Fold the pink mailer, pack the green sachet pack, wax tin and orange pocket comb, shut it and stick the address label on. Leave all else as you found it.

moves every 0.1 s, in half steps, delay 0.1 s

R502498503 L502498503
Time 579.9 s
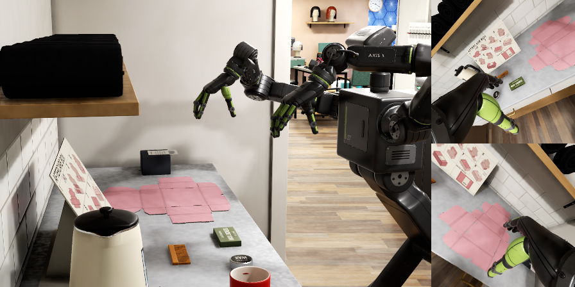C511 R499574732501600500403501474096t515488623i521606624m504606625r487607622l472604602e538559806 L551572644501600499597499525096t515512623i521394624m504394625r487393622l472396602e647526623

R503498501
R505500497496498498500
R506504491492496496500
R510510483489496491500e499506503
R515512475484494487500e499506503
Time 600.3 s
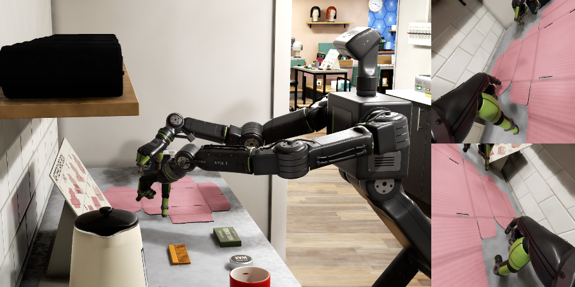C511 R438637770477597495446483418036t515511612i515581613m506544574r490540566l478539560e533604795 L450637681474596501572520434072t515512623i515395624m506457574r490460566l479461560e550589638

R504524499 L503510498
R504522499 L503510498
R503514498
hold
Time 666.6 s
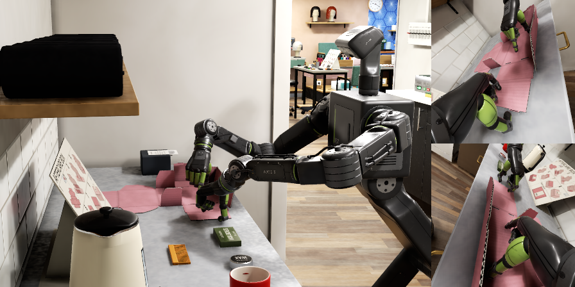C511 R488641737498600500481499402072t515487623i515604624m507544574r490540566l479539559e547624796 L495642675487598512570517430036t515488612i515418612m506457574r490460566l478461559e574587604

L492504520
Rt500517504 L494506519502502499500
Lt503497500
Lt503495500
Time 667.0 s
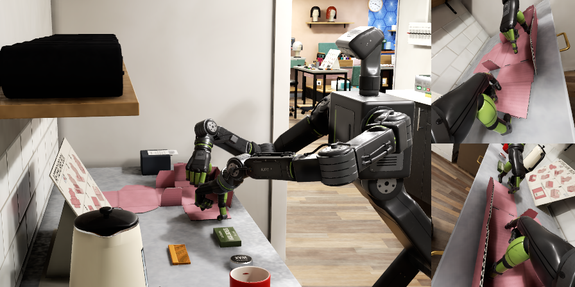C511 R488641737498600499482499402072t514487623i514604624m507544574r490540566l479539559e546625796 L495642677488599512569517430039t513492612i515418612m506457574r490460566l478461559e572585605

Lt504495500
Ri504487503 Lt504494499
Lt505493499
Rt501518504
Lt505492498
hold
Lt506491498
Rt501519504 L495506513
Lt506491498
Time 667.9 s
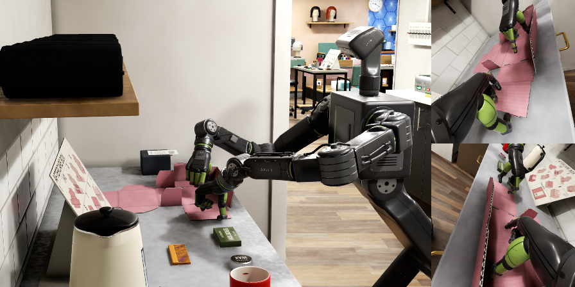C511 R488641737498600499481499402073t514486622i515604624m507544574r490540566l479539559e547625797 L495642676488599511569516430038t514490612i515418612m506457574r490460566l478461559e572585605

Rt501518504
Lt505490498
Rt501517504
Rt501516504i504487504
Rt501515504
Lt506490499
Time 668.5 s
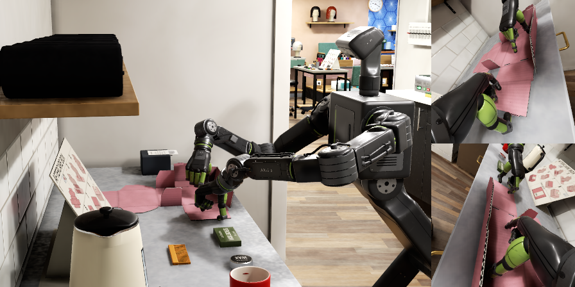C511 R488641737498600499481499402073t515486622i515604624m507544574r490540566l479539559e547625797 L495642676488599511569516430037t514490611i515418612m506457574r490460566l478461559e572585605

Rt501514503
Ri504488503 L496504515
L496504512
Rt501514504i504489503 L496498512
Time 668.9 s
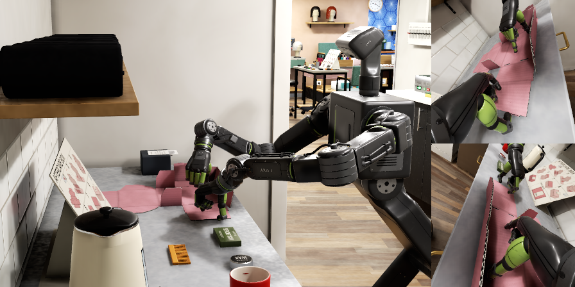C511 R488641737498600499481499402073t515486622i515603625m507544574r490540566l479539559e547625797 L495642676488599511569516430037t515490611i515418612m506457574r490460566l478461559e572585605

L496492515
Ri504488503 L496482515t506491499
L495474518
L496468522
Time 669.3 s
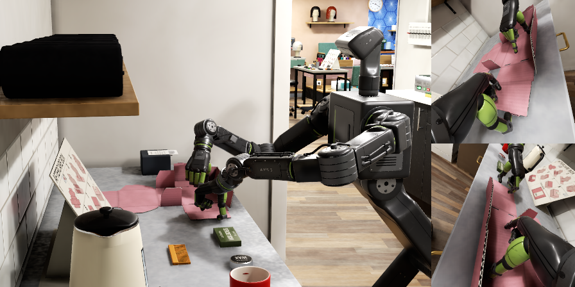C511 R488641737498600499481499402073t515486622i516603625m507544574r490540566l479539559e547625797 L495641676488599512569516429037t515489612i515418612m506457574r490460566l478461559e572585605

Rt500514503 L495466525t505490499
L494462531
L494462538
L494468545
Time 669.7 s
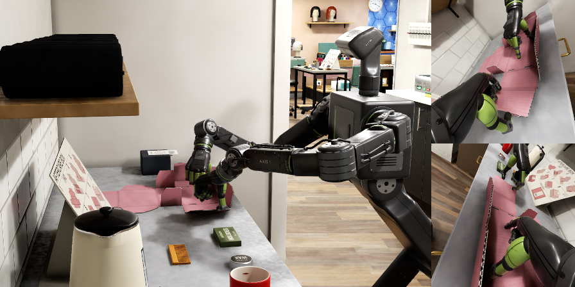C511 R488641737498600499481498402073t515485622i516603624m507544574r490540566l479539559e547625797 L494634678488599512569517430037t515490612i515418612m506457574r490460566l478461559e571582606

Ri503488503 L492474549
Rt500513503 L492484552
L492494552
L492496549t504497500
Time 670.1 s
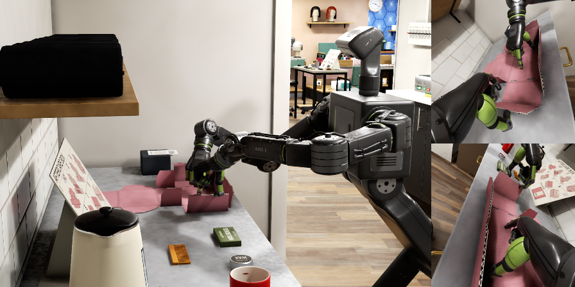C511 R488641737498600499481499402073t515486622i516604624m507544574r490540566l479539559e547625797 L493627686488599512569517429031t517483611i515418612m506457574r490460566l478461559e567579610

L493494546t501500500e478492525
Rt499512503 L493502546t500501501e476492529
L493508543t500502501
Ri502487503 L496508529t500502500
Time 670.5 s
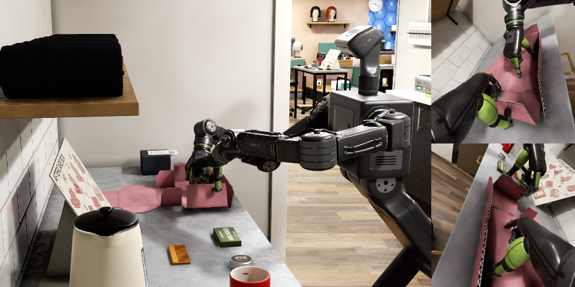C511 R488641737498600499482499402073t516486622i516604624m507544574r490540566l479539559e547624797 L491627696488598513569517430031t518483611i515418612m506457574r490460566l478461559e561578615

L499500513t500502500
L505476497498498501500t500502500
Rt498512503 L514450488498496501500t499501500
Ri502488503 L534448486497486499500
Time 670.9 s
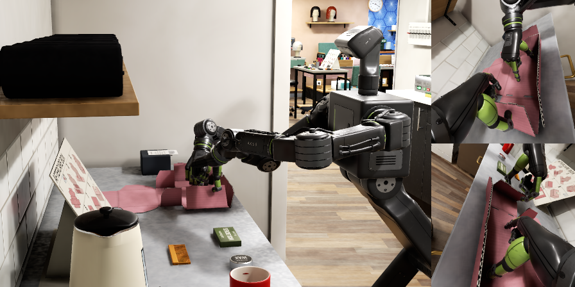C511 R488641737498600499482498402073t516485622i516603624m507544574r490540566l479539559e547624796 L491626700488599512569517430034t517487612i515418612m506457574r490460566l478461559e560578617

L555464492496474501500
Rt498512503 L564474498494468502500t499500500
Ri502488503 L565478499494466499500t499501500
L563480500494464499500
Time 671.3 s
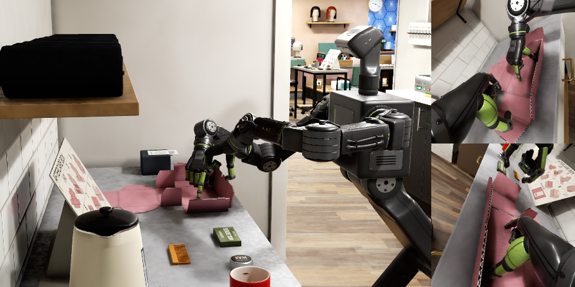C511 R488641737498600499482499402073t515485622i515603624m507544574r490540566l479539559e547624796 L501617697485599507580516442035t516487612i515418612m506457574r490460566l478461559e564572612

Rt498511503 L563480500493464500500e496472505
L563480500493466500500
L560480500493466500500
L539486500494478499500
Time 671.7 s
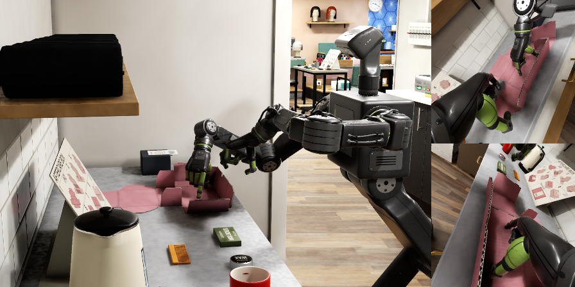C511 R488641737498600499482499402073t515485622i515603624m507544574r490540566l479539559e547625796 L517612697483599498593515467036t515488612i515418612m506457574r490460566l478461559e563566615

Rt499510502 L514496500
L500500500499498498500
hold
L498500501
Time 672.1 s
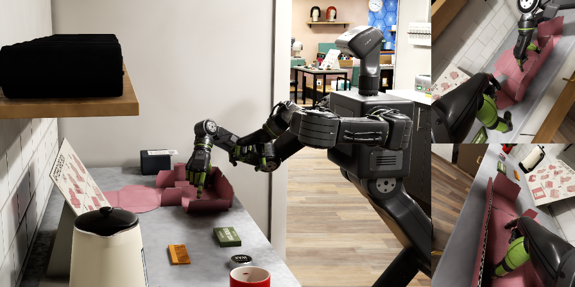C511 R488641737498600499482499402073t515486622i515604624m507544574r490540566l479539559e547624796 L521611697484599496595515474036t515488612i515418612m506457574r490460566l478461559e562565616

hold
Rt499508502
L498502501
L495502503
Rt498508502 L495502503
hold
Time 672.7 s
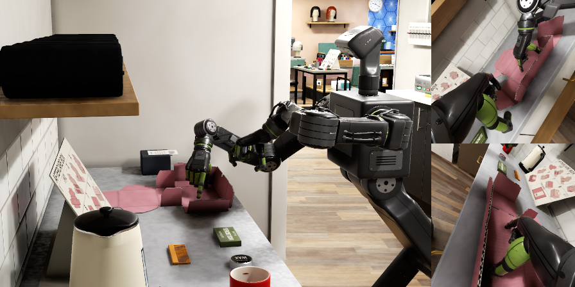C511 R488641737498600499482499402073t515486622i515604624m507544574r490540566l479539559e547624796 L521611697484599495595514474036t515488612i515418612m506457574r490460566l478461559e562565616

Ri503488503
Rt498508502
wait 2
Rt498508501
hold
Rt498507501
L497500499
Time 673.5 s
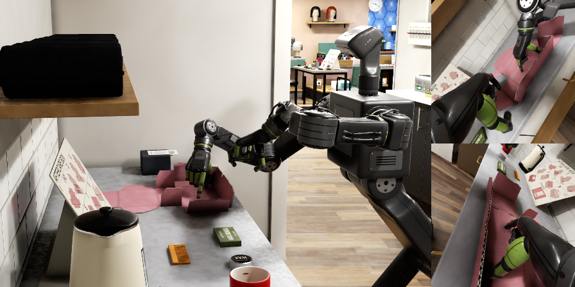C511 R488641737498600499482499402073t515485622i515604624m507544574r490540566l479539559e547624796 L521611697484599495595514474036t515488612i515418612m506457574r490460566l478461559e561565616

hold
Rt498508502
hold
Rt498508502
Rt498508502
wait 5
Rt498507501
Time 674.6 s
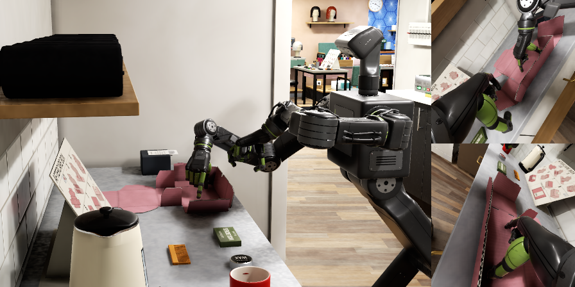C511 R488641737498600499482499402073t515485622i515604624m507544574r490540566l479539559e546624796 L521611697484599495595514474036t515488612i515418612m506457574r490460566l478461559e561565616

hold
hold
hold
Rt498508502
hold
hold
Rt498508502
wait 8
Rt498507501
hold
hold
hold
hold
Rt498508502
hold
Lt500501503i499498504
Rt498508502 Lt501508509i499490510
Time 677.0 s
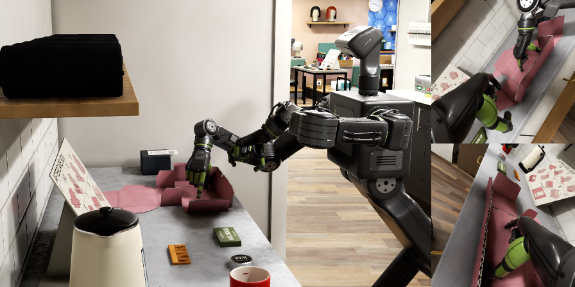C511 R488641737498600499482499402074t515485621i515604624m507544574r490540566l479539559e546624796 L521611697484599495595514474036t515488612i515418612m506457574r490460566l478461559e561565616

Lt503515511i500482511
Lt497518508i501484507
Lt500514503i501489501
Lt500508499
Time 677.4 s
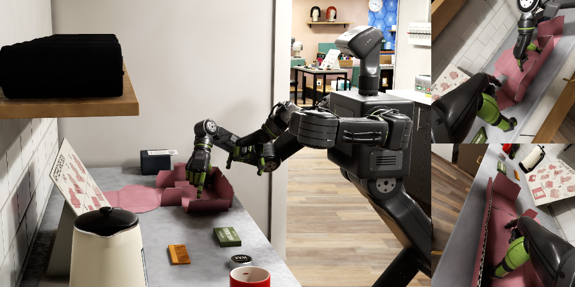C511 R488641737498600499482499402074t515485622i515604624m507544574r490540566l479539559e546624796 L521611697484599495595514474064t515507624i515397624m506457574r490460566l478461559e561565616

Lt500504499
Rt498507501
hold
hold
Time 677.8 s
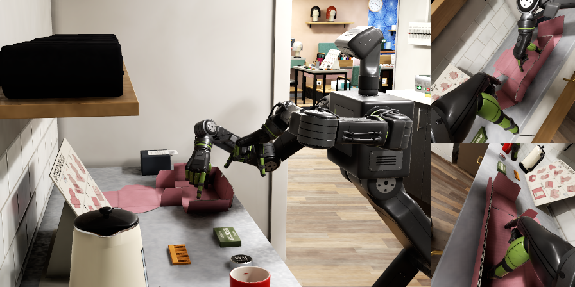C511 R488641737498600499482499402073t515485622i515604624m507544574r490540566l479539559e546624796 L521611697484599495595514474071t515512623i515395624m506457574r490460566l478461559e561565616

hold
Rt498508502
hold
hold
hold
Rt498508502
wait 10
L526532506498492504500
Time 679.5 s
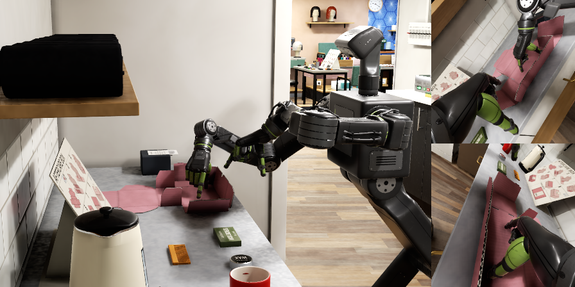C511 R488641737498600499482499402073t515486622i515604624m507544574r490540566l479539559e547624796 L521611697484599495595514474072t514512623i515395624m506457574r490460566l478461559e561565616

L551564511496484508500
Rt499507501 L552574513495484511500e466538543
L540574512495486511500e467542547
Re508508502 L516572506498490508500e479548534
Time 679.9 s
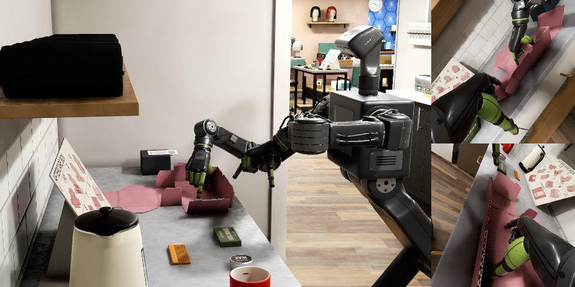C511 R488641737498600499482499402073t515486622i515604624m507544574r490540566l479539559e547624796 L529622699479597491597519482072t515512623i515395624m506457574r490460566l478461559e557571622

L496570501500494507500e492548513
L483568497499496506500e497544507
L482562498501498504500e501538504
L487536499e503524501
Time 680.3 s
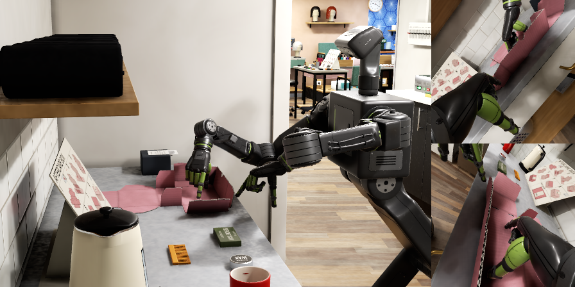C511 R488641737498600499482499402073t515486622i515604624m507544574r490540566l479539559e546624797 L529639699474596489596525487072t515513623i515395624m506457574r490460566l478461559e554583627

hold
L499500498
hold
hold
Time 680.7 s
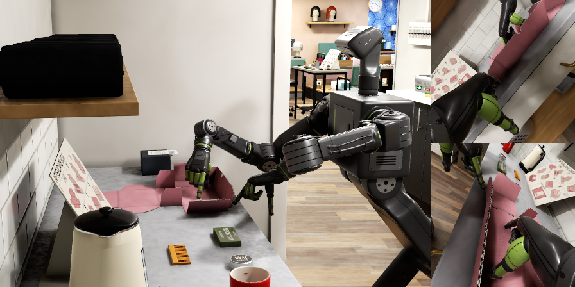C511 R488641737498600499482499402073t515485622i515604624m507544574r490540566l479539559e546624796 L528642699473596490596526487072t515513623i515395624m506457574r490460566l478461559e554584627

hold
hold
Ri502487503 L497498499
hold
hold
Rt498508502
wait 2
Rt498508502 L481494496507496500500t500489502i500510502
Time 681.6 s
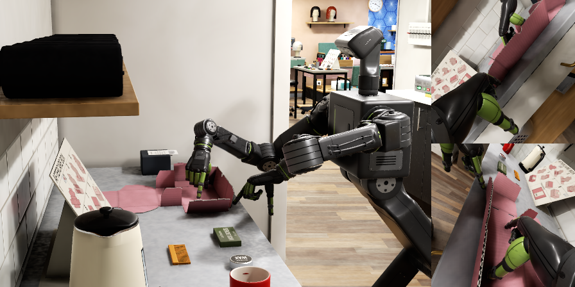C511 R488641737498600499482499402074t515485621i515603624m507544574r490540566l479539559e546624797 L528642699473596490596526488072t515513623i515395624m506457574r490460566l478461559e554584626

L467490494514492500500t500488502i500511502
L465490495518492498500t500493501i500507501
Rt499507501 L466492496518492498500t500497500i500504500
L465494502518490502500t500498500i500503500e508506490
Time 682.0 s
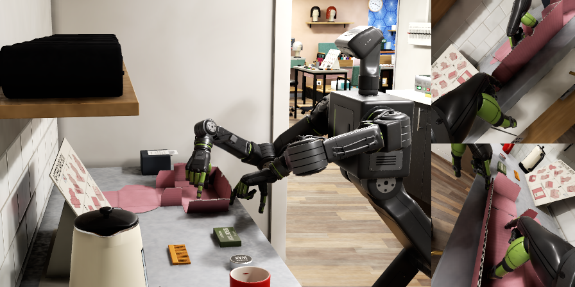C511 R488641737498600499482499402073t515485622i515603624m507544574r490540566l479539559e546624796 L522640698474597498597526495055t515502625i515406626m506457574r490460566l478461559e557584623

L465496505518486505500t500497499e502508499
L465494509517486503500t500499500i500498500e498508504
L466492514517488500500t500492501i500507500m500500499r500500499l501500499
L468488517515486497500t501480500i501520499m500500497r500500497l501500497
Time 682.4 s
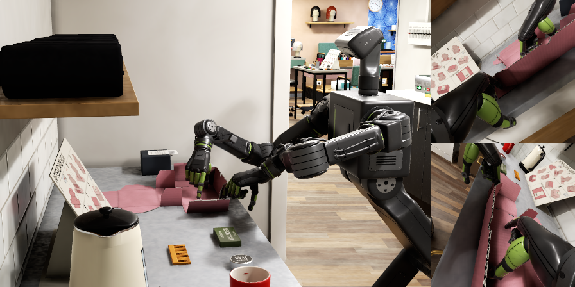C511 R488641737498600499482499402074t515485621i515604624m507544574r490540566l479539559e546624797 L513639700472596510596527510049t515498625i515411626m506457574r490460566l479461559e557586622

L471486518511486495500t502469498i502529497m500500497
L476490511506490498500t501501499i500488499m500500501r500500501l500500502
Lt502505499i499474499l500500502
Ri504487503 Lt505505499i499470498l500500502
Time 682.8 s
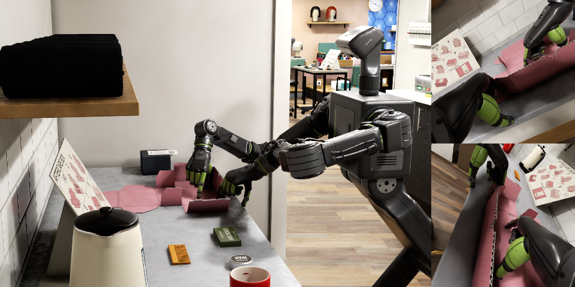C511 R488641737498600499482499402073t514485621i515604624m507544574r490540566l479539559e546624796 L510637703474596513595524518042t513496625i515421626m506457573r490460565l479461558e556587625

Lt502502500i500483497
Lt500501500i500490498
Lt499499500i500496499
Li501500500
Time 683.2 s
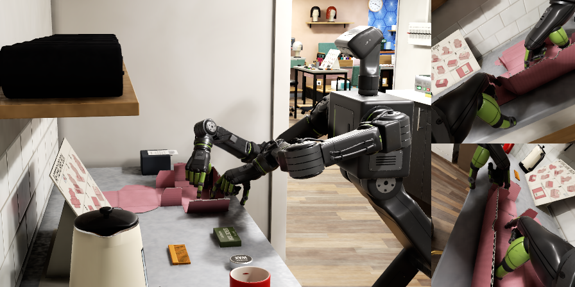C511 R488641737498600499482499402074t515485621i516604624m507544574r490540566l479539559e546624797 L509637703473595513595525518056t515499624i514399623m506457574r490460566l479461559e555587625

Li501502501
Li501504501
Li501505502
Li500506501
Li500505501
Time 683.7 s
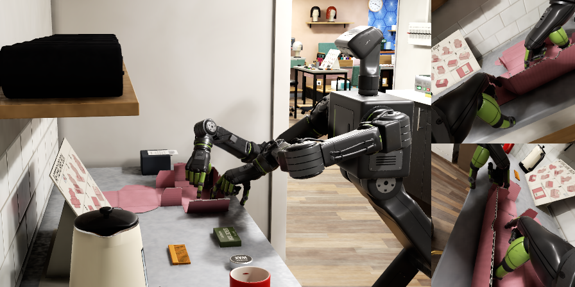C511 R488641737498600499482499402074t515485621i516604624m507544574r490540566l479539559e546624797 L509637703473595513595525518053t515498624i515403624m506457574r490460566l479461559e555587625

Ri502487503 Li500504501
Li501503501
hold
hold
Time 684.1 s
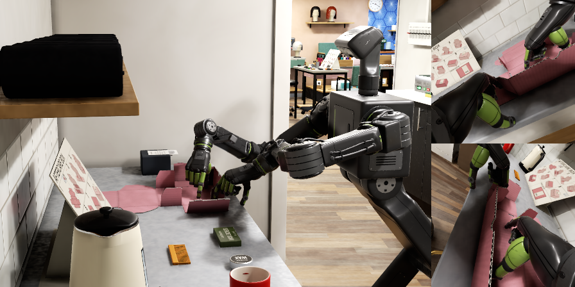C511 R488641737498600499482499402074t515485621i515604624m507544574r490540566l479539559e546624796 L509637703473595513595525518050t515498624i515409626m506457574r490460566l479461559e555587625

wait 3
Li500500499
Li500499499
hold
hold
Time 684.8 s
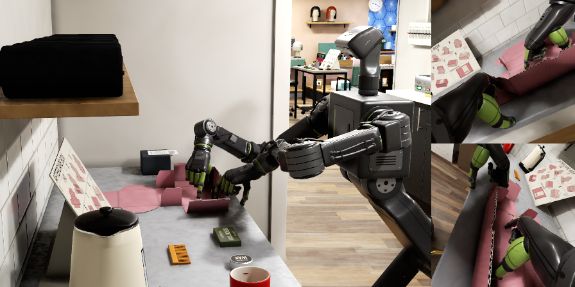C511 R488641737498600499482499402074t515485621i515604624m507544574r490540566l479539559e546624796 L509637703473595513595525518050t515498624i515410625m506457574r490460566l479461559e555587625

Li500498500
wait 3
Li500498500
hold
hold
Li501499500
hold
L497498502501498497500t500494500i500506500
